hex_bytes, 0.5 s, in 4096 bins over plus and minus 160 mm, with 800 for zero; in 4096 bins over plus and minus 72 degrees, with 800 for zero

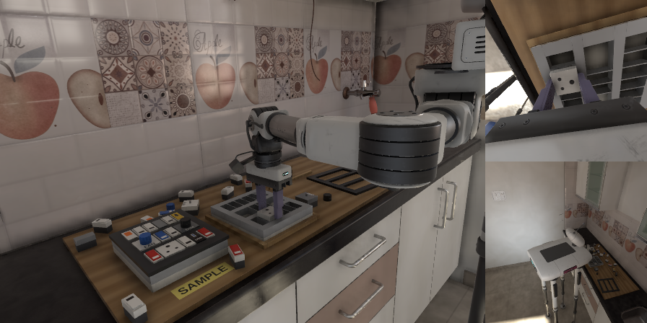R 46 334 722, 0 100 0, -65 1 76, 44. Base. Camera 1219, -2 27 96, 100 7 0

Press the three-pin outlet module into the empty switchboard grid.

7FF7FF7987FB806800778800800800
